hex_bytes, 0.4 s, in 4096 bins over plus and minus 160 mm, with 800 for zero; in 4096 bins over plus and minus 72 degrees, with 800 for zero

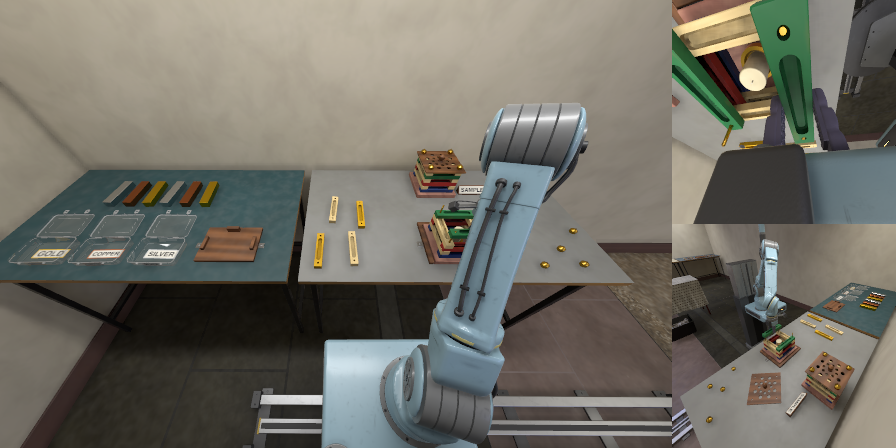R 448 560 473, 1 100 2, -1 2 -100, 27. Base. Camera 713, 0 75 66, 100 0 0

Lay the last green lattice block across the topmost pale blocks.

8008039997E77E77FFC2D800800800
